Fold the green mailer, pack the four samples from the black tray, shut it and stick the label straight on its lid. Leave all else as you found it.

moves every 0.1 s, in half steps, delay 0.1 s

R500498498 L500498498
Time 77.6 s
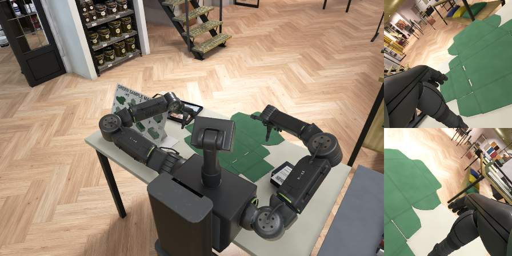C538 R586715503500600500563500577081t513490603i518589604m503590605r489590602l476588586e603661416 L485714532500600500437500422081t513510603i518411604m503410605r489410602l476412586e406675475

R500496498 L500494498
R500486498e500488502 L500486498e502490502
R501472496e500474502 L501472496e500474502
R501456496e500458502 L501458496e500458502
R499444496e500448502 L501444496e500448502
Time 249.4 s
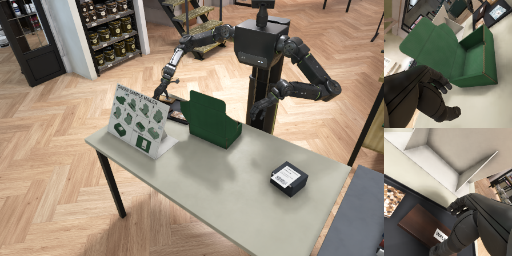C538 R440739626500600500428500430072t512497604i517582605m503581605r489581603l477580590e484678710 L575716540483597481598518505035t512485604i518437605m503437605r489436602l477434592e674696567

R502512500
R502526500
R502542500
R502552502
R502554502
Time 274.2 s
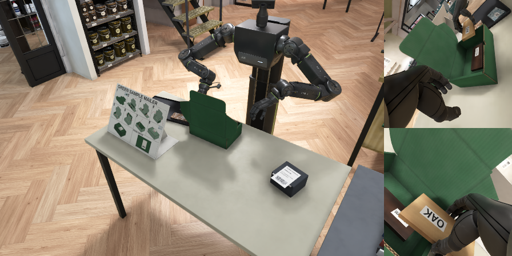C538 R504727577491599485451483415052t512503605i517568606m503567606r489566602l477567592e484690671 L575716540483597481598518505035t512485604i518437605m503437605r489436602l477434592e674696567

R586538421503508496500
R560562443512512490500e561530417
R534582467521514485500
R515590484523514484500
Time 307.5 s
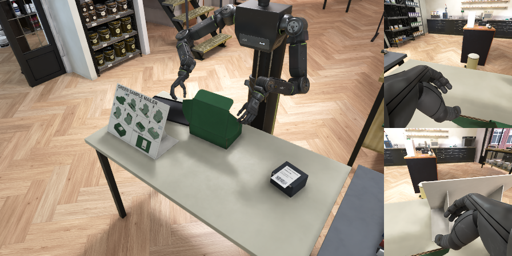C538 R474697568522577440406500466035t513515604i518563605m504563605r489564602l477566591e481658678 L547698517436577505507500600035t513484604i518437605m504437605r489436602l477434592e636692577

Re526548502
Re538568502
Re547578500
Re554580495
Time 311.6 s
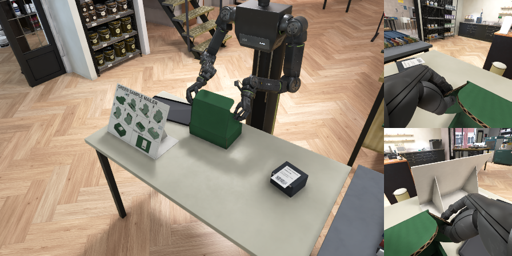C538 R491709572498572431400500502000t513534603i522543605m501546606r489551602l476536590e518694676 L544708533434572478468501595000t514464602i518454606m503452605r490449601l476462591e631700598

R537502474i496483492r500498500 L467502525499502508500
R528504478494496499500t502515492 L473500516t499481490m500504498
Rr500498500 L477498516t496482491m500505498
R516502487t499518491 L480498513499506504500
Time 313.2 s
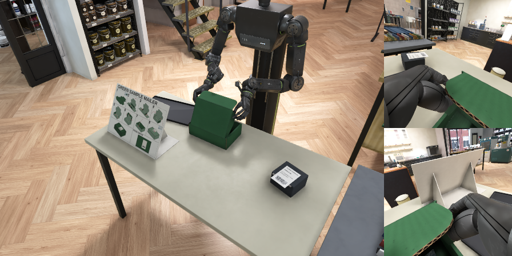C538 R500714576495565424400498505001t517535603i521552607m505546606r490546601l477539592e526698683 L546715542429565472464501593000t521465603i525448607m504457604r490449601l477459592e638701603

R524558524495490495500e506500539 L511550532501510506500
R521560522495490495500 L509554530501512506500
R517562519497490495500t499515493i496483494m499493497 L508556526501512506500t497485493i492517494m500504498
R515558517499488496500t500506498i498495499m500498499 L507552521501512504500t499495498i497505499m500501499
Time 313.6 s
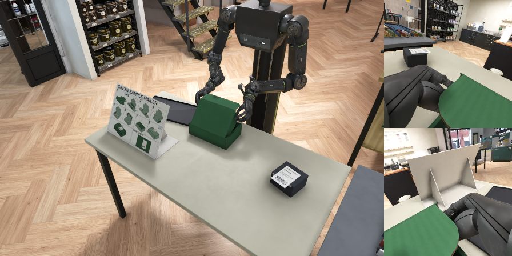C538 R503720580496562421400498504002t517534603i522551607m505546606r490546601l477539592e529698690 L550720546427562472465501594000t520466603i526449607m504457605r490449601l477459592e644701608

R512552514499488496500t501500500i500501500m500501500r500501500 L505546519502512502500t501500500i500499500m500499500r500499500
R507538509t501500500i500502500m501502500r500502500l500502500 L504534513t502500500i501499500r500498500l500498500
Rt501499500i500502500m501502500r500503500l500503500 Lt502500499i501498499m500498500r500497500l500497500
Ri499502500m501503500r500503500l499503500 Lt502501499i501498499m500497500r500497500l500496500
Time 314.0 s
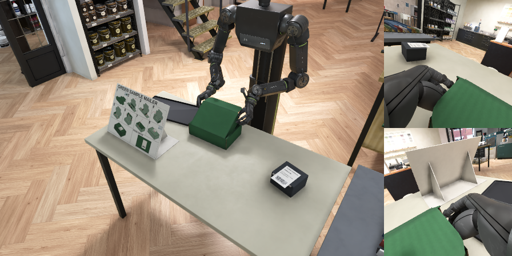C538 R505728584499559420400499500006t516532604i522553607m505547606r490547601l477540592e530698694 L552728550424560475469500595004t519468604i526446608m504456604r490448601l477459592e648700610

R498506500t500495500i499505499m500507500r500506501l500506500 L498506500t499506500i499495499m500492500r500494501l499492500
R498504500t498488500i499510498m500514499r500510501l499516501 Lt496515501i495492499m500487501r500489501l500487500
R498502502t497489500i497508497m498510499r500509501 L498502498t493517501i493493498m500488501l499486500
Rt497493501i496503499m498505500r500505501l500511500 Lt492516500i493497498r499495500l501489500
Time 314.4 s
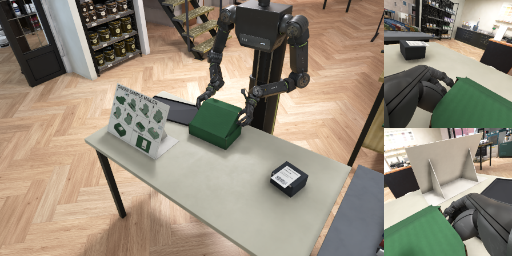C538 R505730584501560420400500498016t516527604i521558606m505554606r490553601l476547592e530698694 L552730550424560477471500596015t519473604i525442606m504449605r490442602l476451592e648700610

Ri497498500l501507499 L502498500t493511500i496501500r499500500
R501498504i499496500r500501500 L504498501t496505500i498502501r500503500l501497500e505498493
R501500506t499500500i500497500 L508498503t498501500i499502501r500504500
R508500515 L512500512t501495500
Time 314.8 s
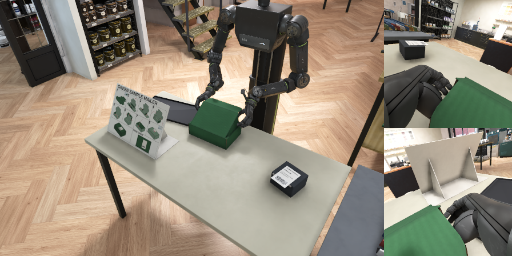C538 R505730584502560420400500498027t513520605i518560605m503559606r490559602l476560592e530698694 L552730550424560477471500596036t510489604i518439605m504441605r489437602l477440592e648700609

R514502527t499498499i500502500m500502499r500502500l500502500 L521502522t502498501i500495500m500494500r500496500l500494500
R516502539t500492500i500507500m500507500r500508500l500508500 L532502530t503501501i500492500m500491500r500492500l500491500
R512500551t500491500i500508500m500508500r500508500l500508500e500488547 L544500528
R488494561l500507500e484480556 L561494508t501502500
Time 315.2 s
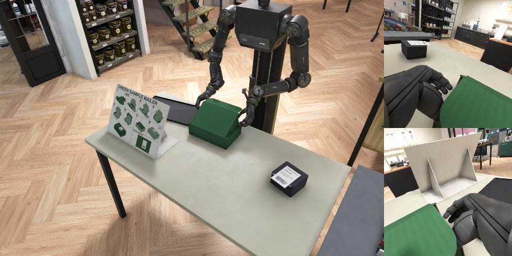C538 R506730587502560420400500498030t512518604i518561605m503561605r490562602l476563592e531698697 L554730552424561477471500596038t511487605i518436606m504437605r490436602l477434592e651700611

R464492567m500503500e469472562 L575490486
R453490563e464468557 L575490474
R455490551e466470547 L563490474
R470492534 L542492481
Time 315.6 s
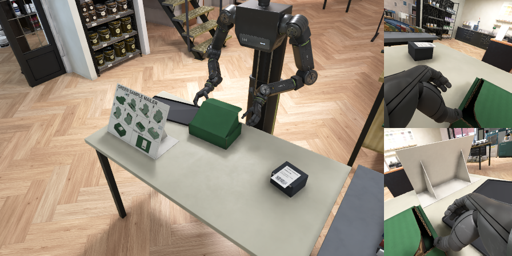C538 R502729597502560420400500498043t513511605i518567605m503567605r490567602l476570592e527694706 L564729551424561477471500596044t513489605i518433606m504432605r489432602l477430592e661696611

R483494517
hold
hold
hold
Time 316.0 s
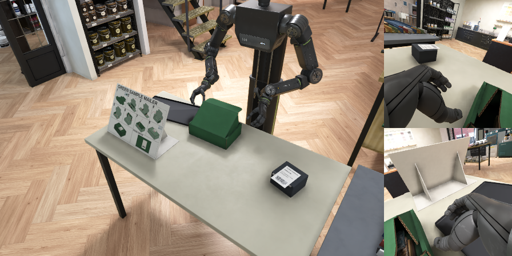C538 R498728601502560420400500498043t513511605i518567605m503567605r490568602l476570592e524691710 L569728549424560477471500596044t513489605i518433606m504432605r489432602l477430592e665694610

hold
hold
hold
R500500502
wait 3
R500496498501498504500t500498500i500502500m500502500r500503500l501502500 L499498494495508491500t500502500i500498500m500498500r500498500l500498500
R499490496503496509500t500492500i500508500m500508500r500508500l501504500 L496496485489518480500t500508500i500492500m500492500r500492500l501495500
R496480489504492515500t500491500i500509500m500509500r500509500l501505500 L490494474482532464500t500513500i500487500m500487500r500487500l500488497e512482415
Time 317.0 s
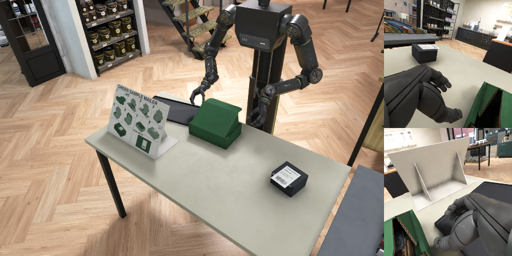C538 R498728601502560420400500498044t513511605i518567605m503568605r490568602l476571592e524691710 L569728549424561477472501596044t513489605i518432606m504432605r489432602l477430592e665694609

R494472485505488519500 L486492465476544451500t500514500i500487500m500487500r500488500l500489497
R493468483507486521500l500502500 L483490459471552442500r500491500l499492497
R493466483508484524500l500503499 L481490456470554438500r500496500
R495466483508484524500 L481490456468556436500
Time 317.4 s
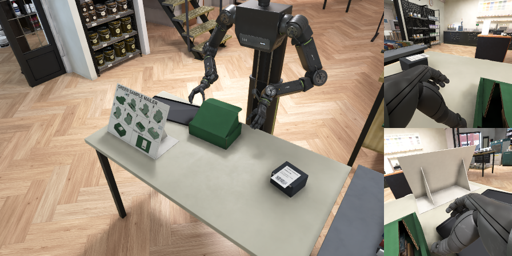C538 R497725599500562422401491493061t512502605i518576605m503576605r490577602l477576591e522691709 L567728544435574483493516598073t512504605i518418606m504418606r489418602l477418589e667691595

R495464483508484524500 L483490457468556436500
R493464483506486523500 L483490457468556436500
R493464483506486523500 L483490459468556438500e472448402
R492466485508486526500 L481492458468556438500
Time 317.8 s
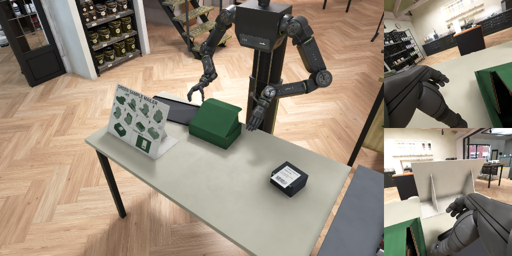C538 R496720596498566425404479484062t512502605i518576605m503576605r490577602l477578590e517689708 L565727537459590485530529591075t512505605i518417606m504417606r489417602l476417588e664684577

R492466485508484526500 L480492460468556438500
R493466483508484524500e464484488 L480494460470554436500
R495464483508484524500e464482486 L480494460468554436500
R495464483508484524500e464482486 L480494462468556436500
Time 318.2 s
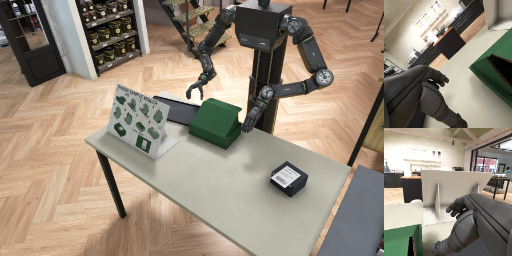C538 R495715593496569427408469476062t512502605i518576605m503576605r490577602l477578590e513687706 L563727531482596478561528574075t512505605i518417606m504417606r489417602l476417588e658677565

R494464485506484523500e470482487 L480494462470556438500
R494468487507486521500e471484489 L474496461473560445500
R496474489505488519500 L467500456477564454500
R497482491 L452508449487572469500
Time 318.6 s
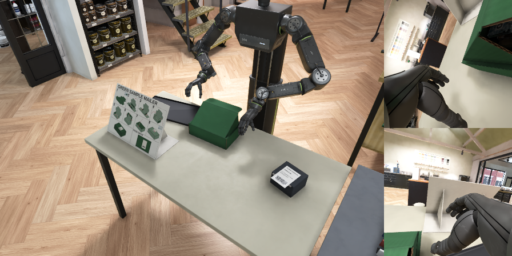C538 R493710590492571430416458466062t512502605i518576605m503576605r490577602l477578590e508685704 L560726524508592461589511544075t512505605i518417606m504417606r489417602l476417588e651671556

L438514445497578483500
L434514444505578493500
L438512447508572499500
R504498501500498502500 L440508449510564502500e417448466
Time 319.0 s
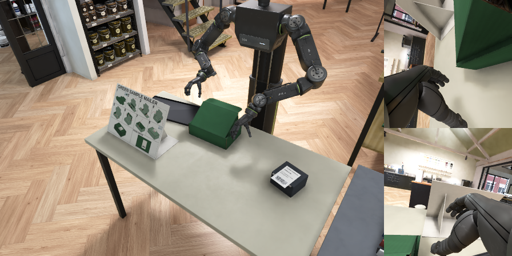C538 R493707589491572431420454463062t512502605i518576605m503576605r490577602l477578590e506684703 L551729516504589455600498505075t512505605i518417606m504417606r489417602l476417588e642665549

R521498495503496507500 L439506455508558503500e411476485
R543496487504492513500 L434506469505554505500e406504505
R576496472508486524500 L436508497501546506500e418520517
R604496461511480532500 L439512522499536508500e434524519
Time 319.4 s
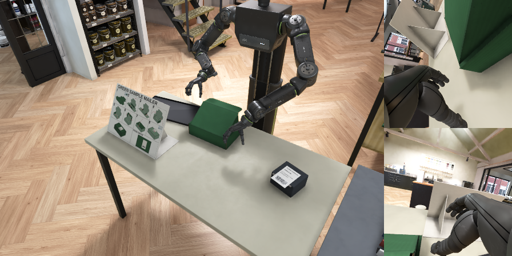C538 R495707588490572432422452461062t512502605i518576605m503576605r490577602l477578590e506685703 L541731509490591460596498471075t512505605i518417606m504417606r489417602l476417588e628659546

R623494454512476538500 L443514539497528506500
R632494451513474541500 L446516544495522505500
R634492449513472541500e538534431 L448514546495520503500
R632492449513472541500e537530427 L447516548493520503500
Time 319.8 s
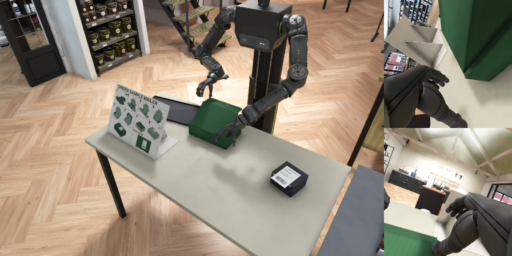C538 R512707581484574435437442449062t512502605i518576605m503576605r490577602l477578590e512690695 L531733512480590462589500455075t512505605i518417606m504417606r489417602l476417588e619663549

R632494451513472541500e537526423 L447516548493520503500
R625494454512474538500e539522425 L449516548495520503500
R604496463509480532500e533516439 L460516546496516501500
R575496474507484521500 L472518544498512502500
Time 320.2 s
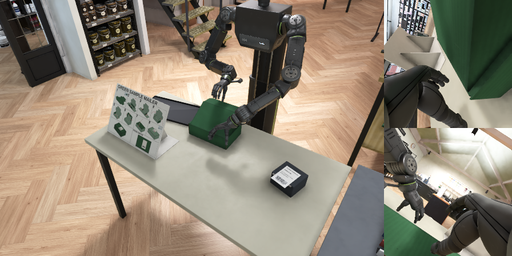C538 R532706573476575438459434437062t513502605i518576605m503576605r490577602l477578590e518695683 L522736520475589462584500445075t512505605i518417606m504417606r489417602l476417588e612665552

R543504485 L485520540
R519512493i500499500r500498500l500498501 L494518536
R505528497502498502500t500507500i499496500m500498499
R497540495t500503500i500497500m500497500r500497500l500498501
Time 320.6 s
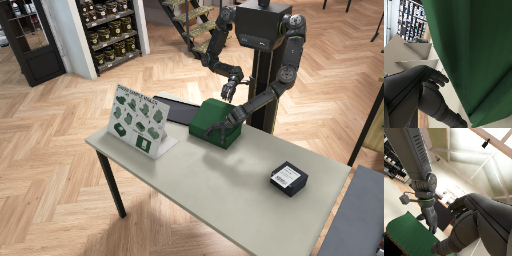C538 R541707569473574439469433432062t513502605i518576605m503576605r490577602l477578591e521696678 L519739526472588462581500441075t512505605i518417606m504417606r489417602l476417588e609668555

R493548493504500499500t500507500i500496500m500498500r500497500l500497501 L501500506
R490550488507500495500t501518499i500490500m500494500r500495500l500495501
R485548481511500494500t500503500i500497500m500496500
R482544477513500494500t500509499i500494500m500495500r500495500l500496500
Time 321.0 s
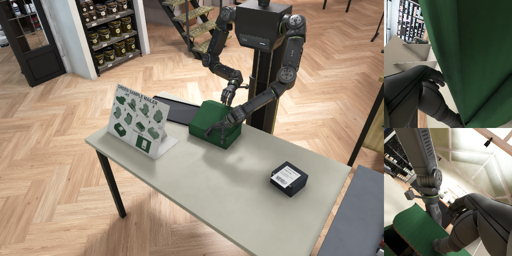C538 R540713568474575440470434431049t513510605i518571605m503573605r490573602l477574592e522696678 L519740527472588462581500441075t512505605i518417606m504417606r489417602l476417588e609668555

R480540472507500497500t500495500i500501500m500497500l499500499
R478538474498500502500t500494500l500499500
R481530479487500506500t500492501i500501500l500499500
R486524486483500507500t499495500
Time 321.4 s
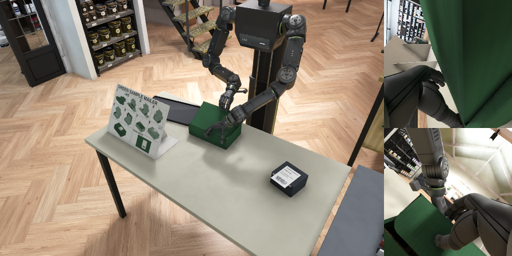C538 R538719565475579444468438428040t513515604i518567605m503568605r490568602l477571592e522696675 L519740527472588462581500441075t512505605i518417606m504417606r489417602l476417588e609668555

Rt498498500
hold
Rt498502500
R496502499498500502500
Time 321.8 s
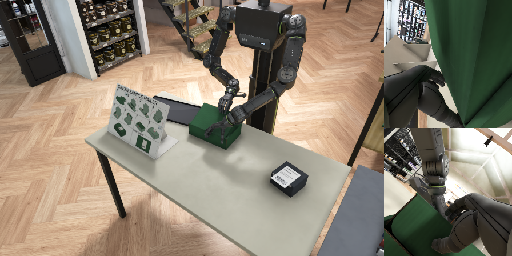C538 R536723563473574438470433433048t514507604i518568605m503568605r490568602l477569592e524697674 L519740527472588462581500441075t512505605i518417606m504417606r489417602l476417588e609668555

R496502499t497503500 Li500500499
Rt497504500
Rt497505501 Li500499499
hold
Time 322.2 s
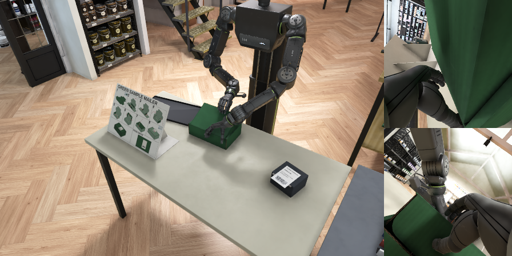C538 R536723562473573438470432433047t513508604i518568605m503568605r490568602l477569592e524697674 L519740527472588462581500441075t512505605i517418605m504417606r489417602l476417588e609668555

Rt497505500 L499498504
Li501498500
hold
Rt497504500
hold
